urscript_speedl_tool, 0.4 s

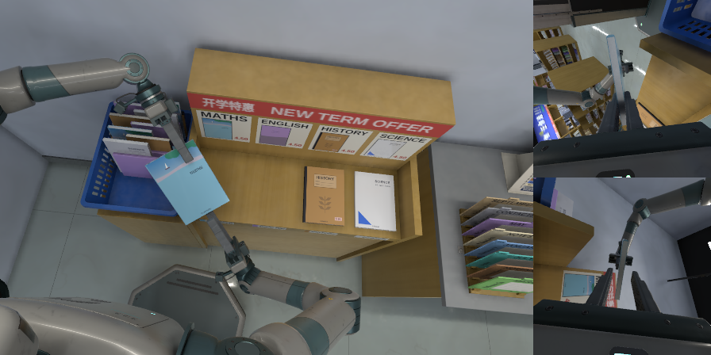R -79 980 215, -50 -58 65, 14 -79 -59, 40. L -145 860 364, 49 58 -65, -14 79 59, 12. Base. Camera 1248, 8 94 34, 100 -9 0

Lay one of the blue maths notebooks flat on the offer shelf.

speedl(in_tool([0.001, -0.004, 0.100, -0.01, -0.01, 0.00]), a=5) # right
rq_move(175) # right
speedl(in_tool([0.000, 0.000, 0.000, 0.00, 0.00, 0.00]), a=5) # left
rq_move(254) # left
set_base([0.000, 0.000, 0.000])
